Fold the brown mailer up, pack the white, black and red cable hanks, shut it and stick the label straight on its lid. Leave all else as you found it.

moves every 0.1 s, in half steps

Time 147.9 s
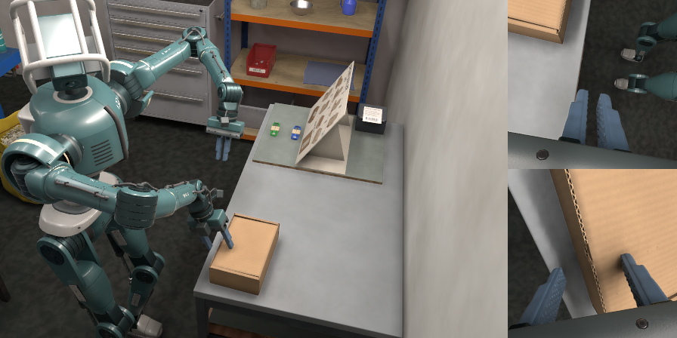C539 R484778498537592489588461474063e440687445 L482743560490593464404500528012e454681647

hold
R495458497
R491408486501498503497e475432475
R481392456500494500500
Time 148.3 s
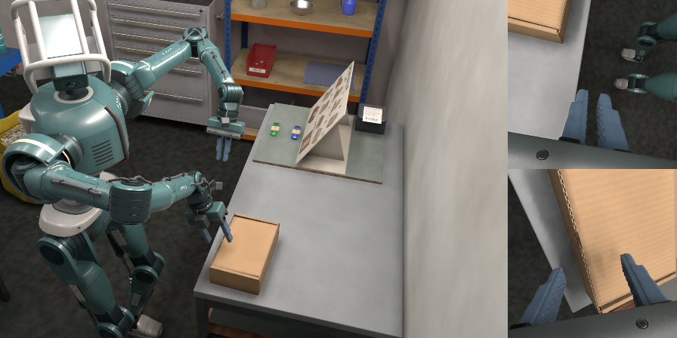C539 R483766496537592490589462475060e438680442 L482743560490593464404500528012e454681647

R466414425499490497496
R456432404499488497500
R454440396499486497500
R451442396499486497500e378474409
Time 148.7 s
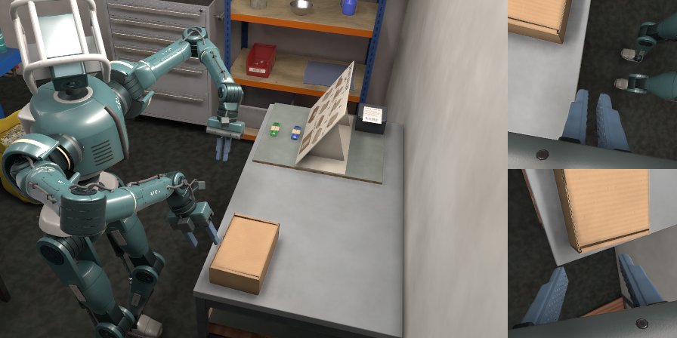C539 R474751476539592493590460483058e420670423 L482743560490593464404500528012e454681647

R450442396499488497496e367488417 L500500500
R451442396499488497500e358518421
R452442395499488497500e351540431
R451442392499486497500e349546451
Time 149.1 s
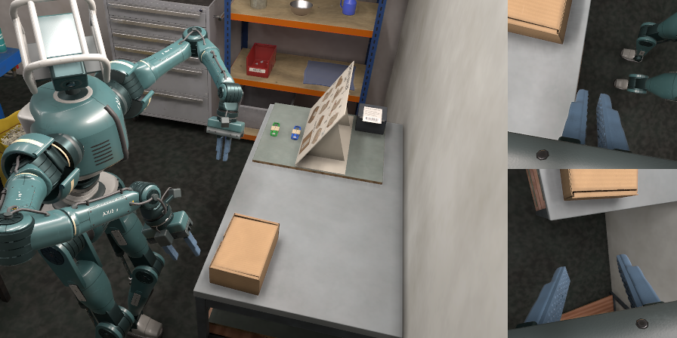C539 R465740457542591497590458490054e390673407 L482743560490593464404500528012e454681647

R452442395497486496496
R451442396497488496500
R452442395499488497500
R453442393499488497500
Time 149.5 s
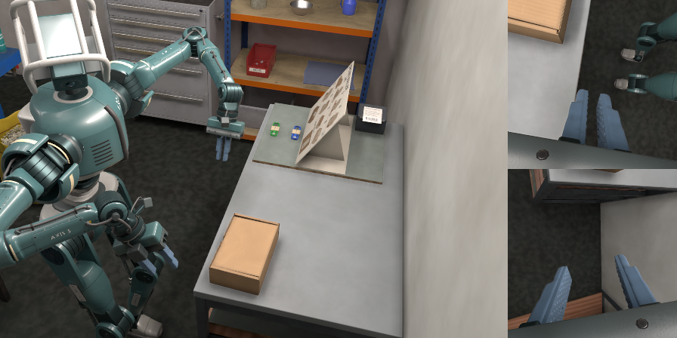C539 R453726433545589501589455500050e362686402 L482743560490593464404500528012e454681647

R451442392499488497496
R451442394498488499500
R454446400498488499500
R471464436
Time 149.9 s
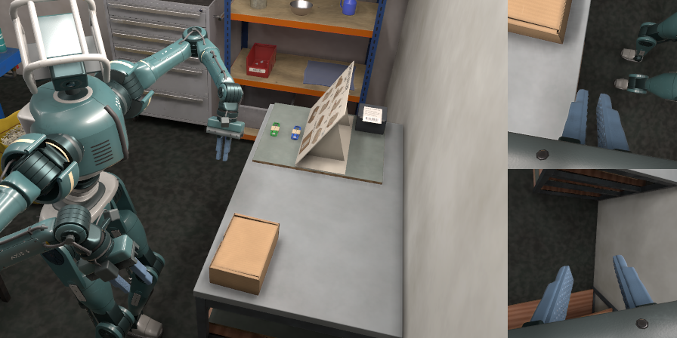C539 R444715412547588505588453508046e350697405 L482743560490593464404500528012e454681647

R489486474
hold
hold
R501502498500500500500
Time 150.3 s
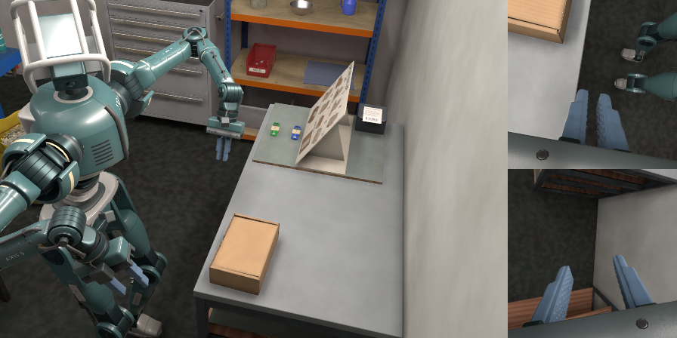C539 R443714411547588505588453508046e349697405 L482743560490593464404500528012e454681647

hold
B500501502
B502504506
B504509513
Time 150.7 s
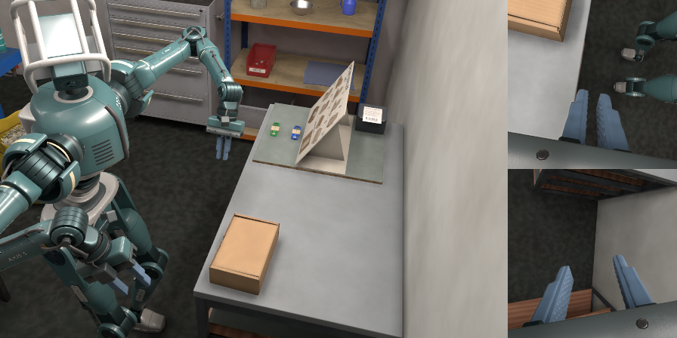C539 R445714412547588506588453509046e350697405 L482743562490593464404500527012e454681648

B506515520
B507520527
B508524533
B510527539
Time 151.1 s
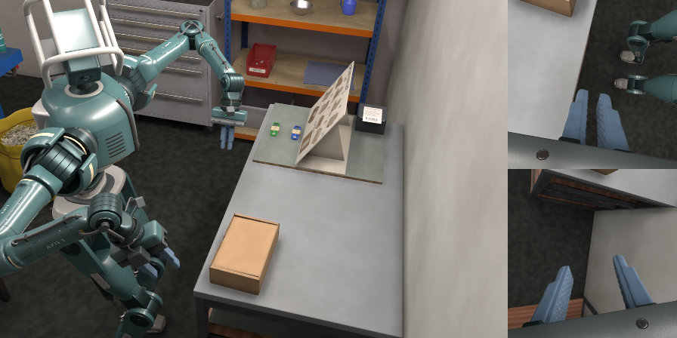C539 R458714424546588509587453515046e365697410 L485743576493593464402500520012e450681660

B511531543
B512534547
B513536551
B513538554
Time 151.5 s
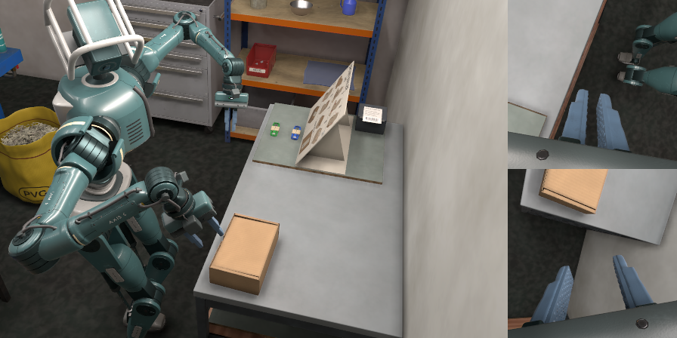C539 R484714452544588516584453529046e391697422 L487743606498593463400500504012e441681681

B513539555
B513539555
B514539554
B514539553
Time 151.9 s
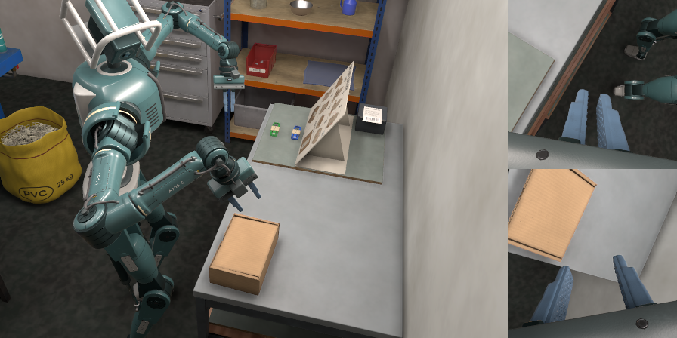C539 R504714481541588522579453540046e419697440 L485743634504593463400500490012e427681704

B513537551
B512534549
B511531545
B510528539
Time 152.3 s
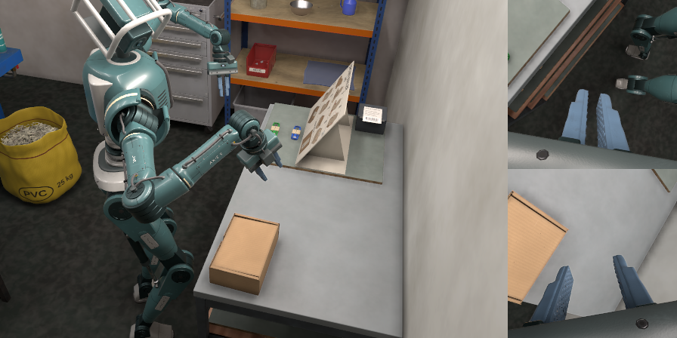C539 R519714513538588527572453551046e441697460 L479743661509593464403500476012e411681722

B508524534
B507520528
B506515522
B504510514
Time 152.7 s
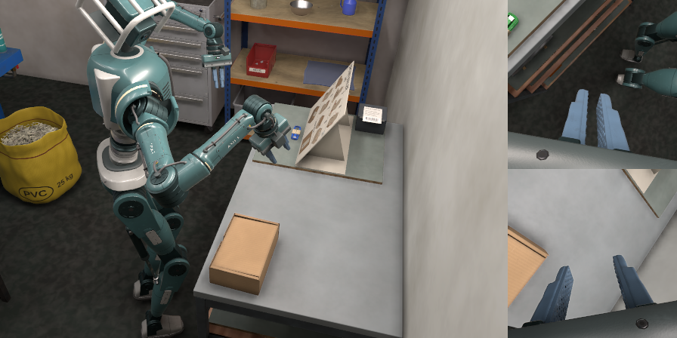C539 R527714534535588531567453557046e453697474 L472743678512593465405500467012e401681732

B502505507
R499500497 B503503506
B510505513
B519509527
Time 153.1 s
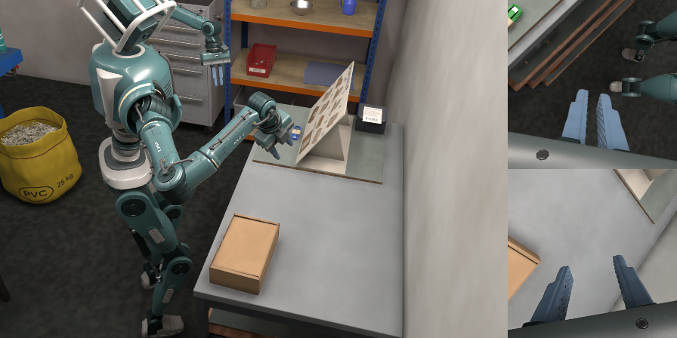C539 R530714540535588532565453559046e457697478 L472743683513593466406500465012e398681735

B529515541
B537520553
B543524562
B548528570
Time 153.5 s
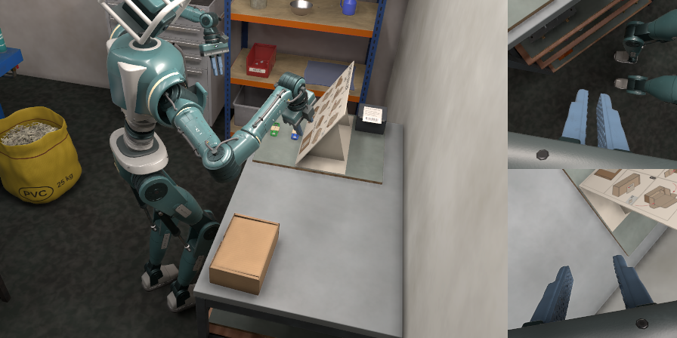C539 R547714570530588536557453568046e484697500 L470743703518593467412500452012e390681746

B551530575
B553531578
B553530578
B552530575
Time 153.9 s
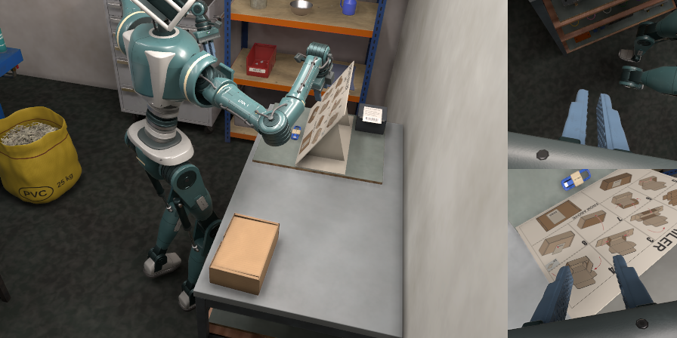C539 R566714624521588542540453579046e520697541 L461743737525593472425500434012e373681760

B548527570
B543524563
B536520553
B528516541
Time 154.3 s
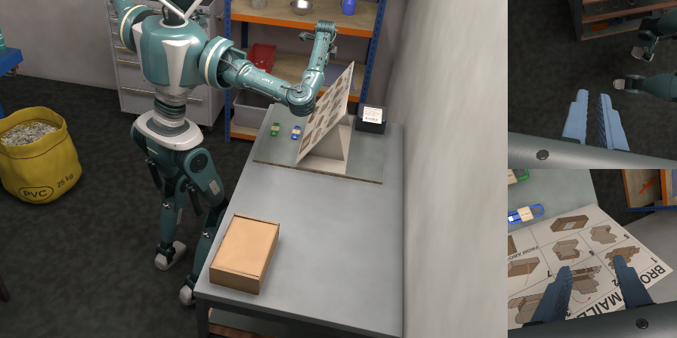C539 R572714675512589545524454585046e543697581 L447743765530593477440500420012e357681769

B519511529
B510505515
hold
L502498496500500500500
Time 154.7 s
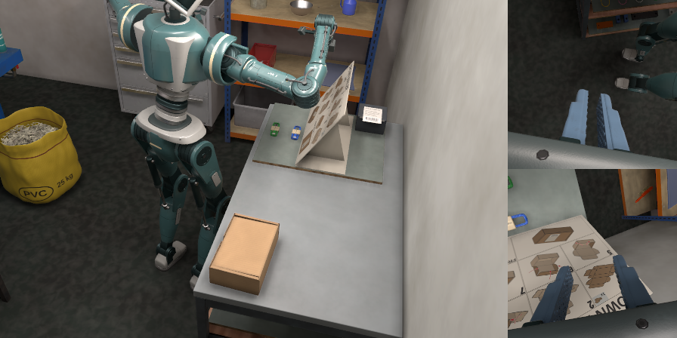C539 R572714684510588545521453586046e547697594 L443743769531593479443500418012e352681771

hold
hold
hold
hold
hold
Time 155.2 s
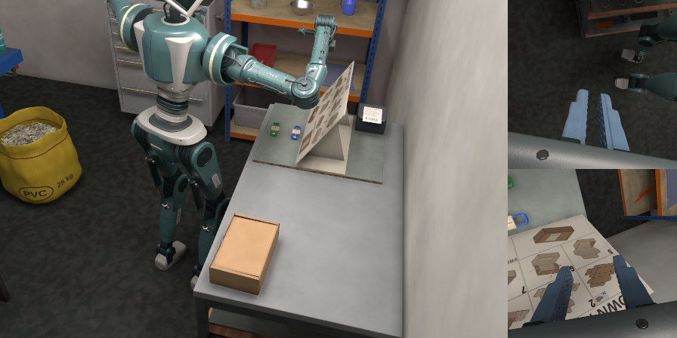C539 R572714684511588546521453586046e547697593 L443743769531593478443500418012e352681771

R540498481
R580498461
R599500451
R599500451
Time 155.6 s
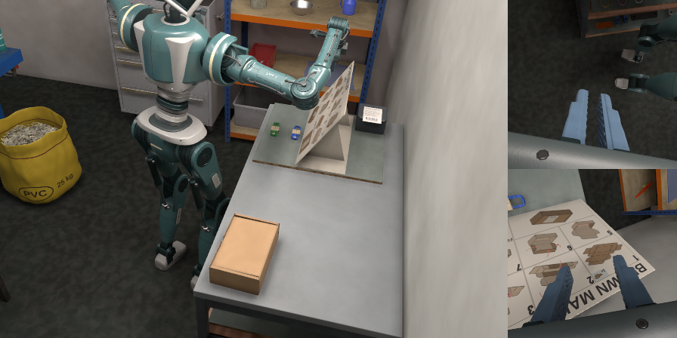C539 R585714678510588546521453586046e547698593 L443743769531593478443500418012e352681771

R598496453
R598496453
R598498453501498498500
R598504453
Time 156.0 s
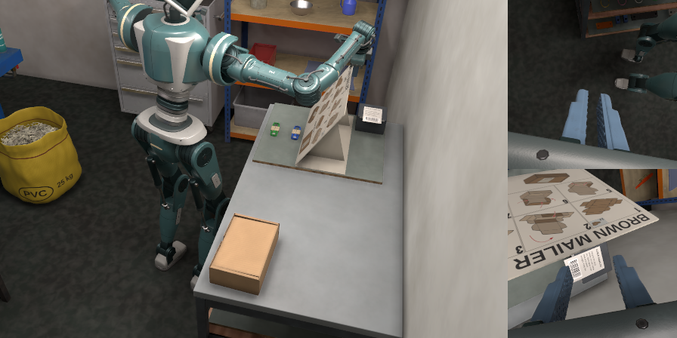C539 R605713668510588546520453586046e549694595 L443743769531593478443500418012e352681771

R593520459
R580542470
R558568486
R536586501
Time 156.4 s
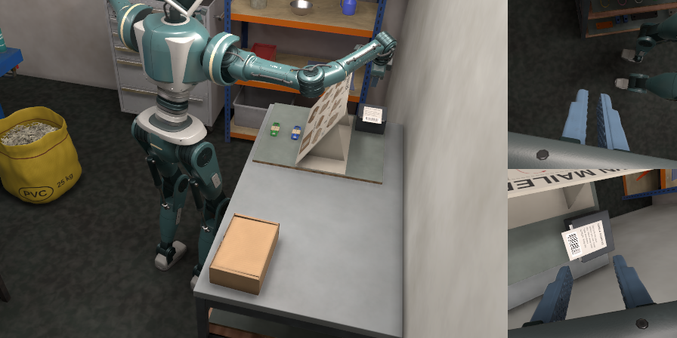C539 R622721661510588546519453586046e552690600 L443743769531593478443500418012e352681771

R520596509
R515598510
R515596510
R515596510
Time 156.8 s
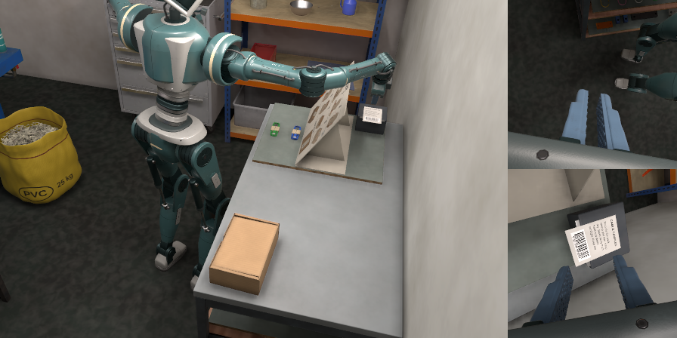C539 R626742663510588546519453586046e553692603 L443743769531593478443500418012e352681771

R515596510
R512590511
R508558507
hold
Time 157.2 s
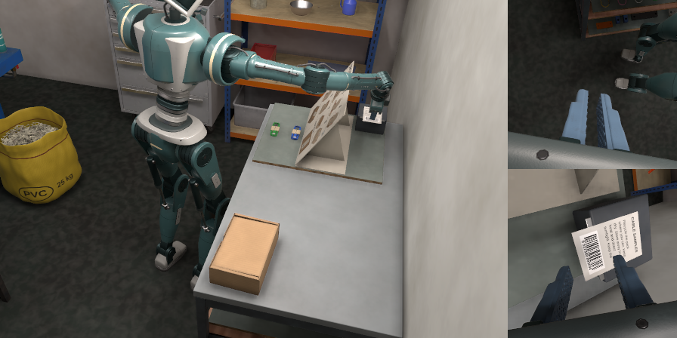C539 R628759665510588546519453586046e556693609 L443743769531593478443500418012e352681771

hold
hold
hold
hold
R498500499
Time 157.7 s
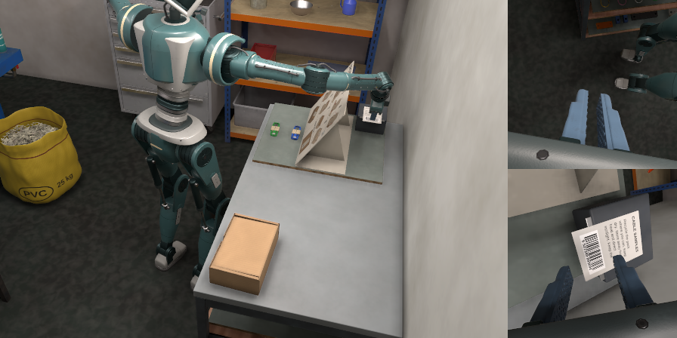C539 R628759665511588546519453586046e556693609 L443743769531593478443500418012e352681771

hold
R501500498
hold
R500500500
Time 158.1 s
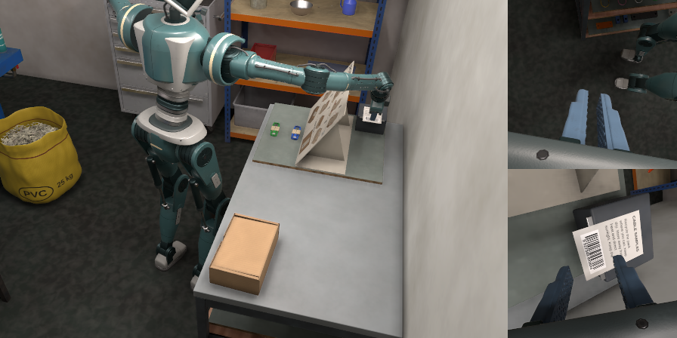C539 R628759665511588546519453586046e556693608 L443743769531593478443500418012e352681771

hold
R502508505
R505524512
R506538519499500502503
R507544520
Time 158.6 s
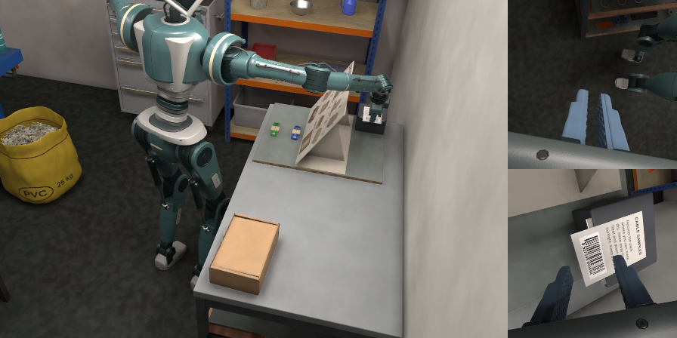C539 R629763667510588546520453586049e557694612 L443743769531593478443500418012e352681771

R506542522
R507542520
R506532519
R504514514
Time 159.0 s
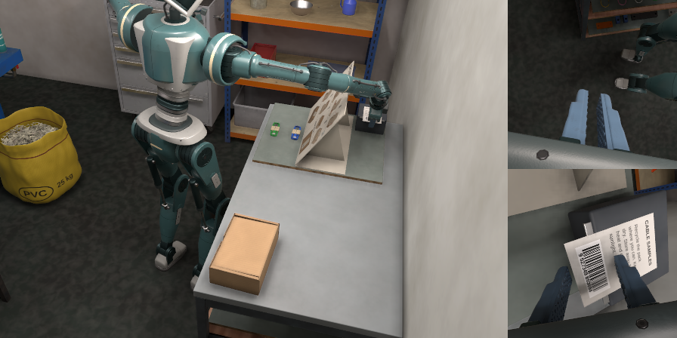C539 R630772671510589545520454586049e559698619 L443743769531593478443500418012e352681771

R502494508
R503482504
R503476504
R501476507
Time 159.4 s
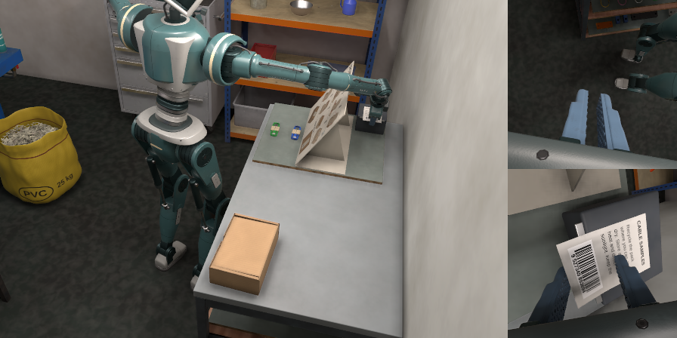C539 R631769673510588545520453586049e559697620 L443743769531593478443500418012e352681771

R501480507
R499488502
R499494497500500500487
R499496493
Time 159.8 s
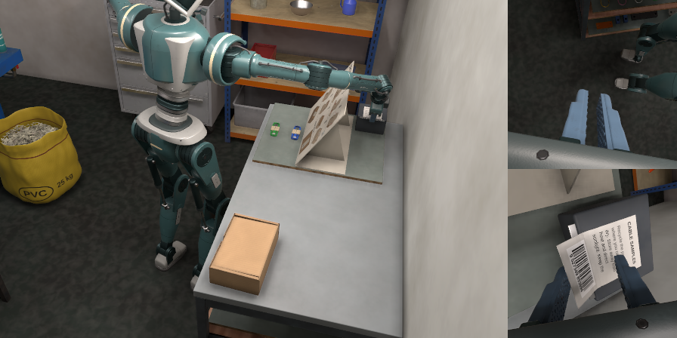C539 R631766673510589545520454586046e559696619 L443743769531593478443500418012e352681771

R499496493501500498476
R499498493
R498500495500500500481
R498500495
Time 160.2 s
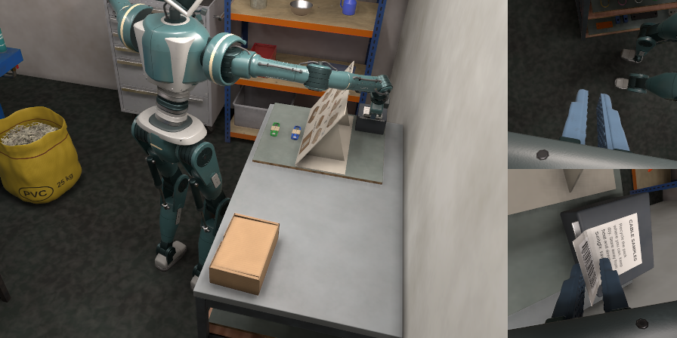C539 R631766672511588546519453586013e559696617 L443743769531593478443500418012e352681771

hold
R499500497
R500500500500500500491
hold
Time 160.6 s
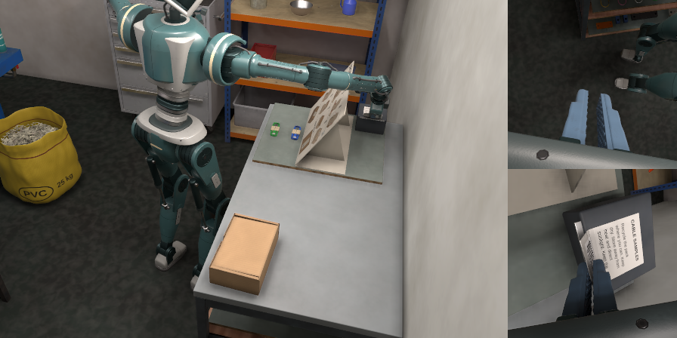C539 R630766671511588546519453586002e559696617 L443743769531593478443500418012e352681771

hold
hold
R497484489
R497462485
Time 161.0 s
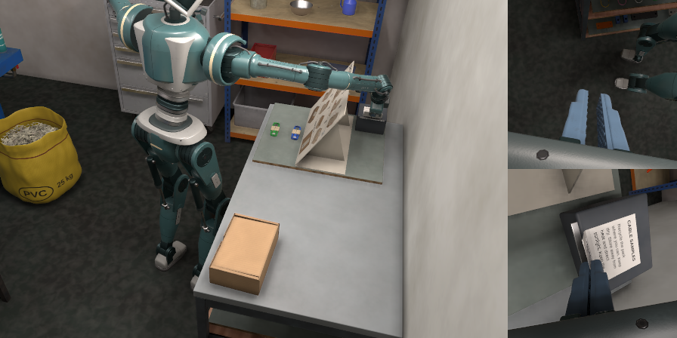C539 R630765672511588546519452586000e558695616 L443743769531593478443500418012e352681771

R498440483500500500500
R498428492
R497422494503500499500
R498414495
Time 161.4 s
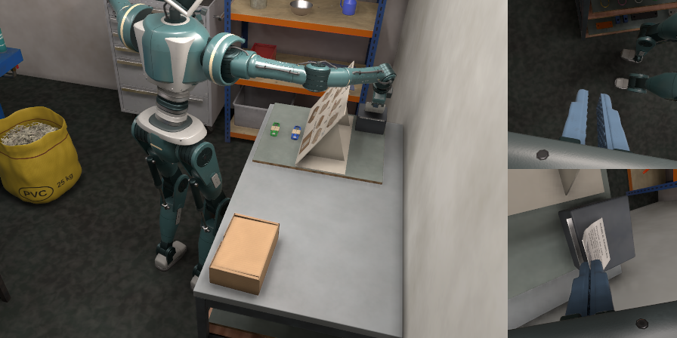C539 R630750669511588547519452586000e556692610 L443743769531593478443500418012e352681771

R497406496504500500500
R495402502
R493398505503500499500
R490392510503500499500
